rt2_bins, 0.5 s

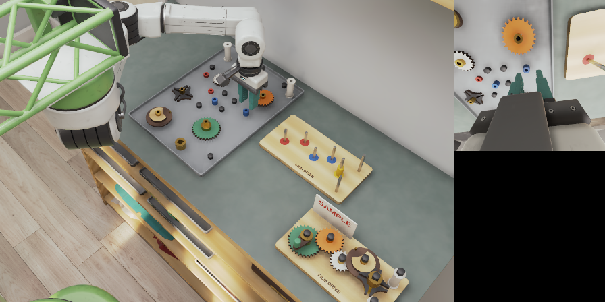R 798 4 890, 0 0 -100, 0 -100 0, 29. Base. Camera 87 -632 1916, 42 43 -80, 70 -71 -2

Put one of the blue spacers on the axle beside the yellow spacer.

0 127 133 120 128 128 128 176 128 128 128
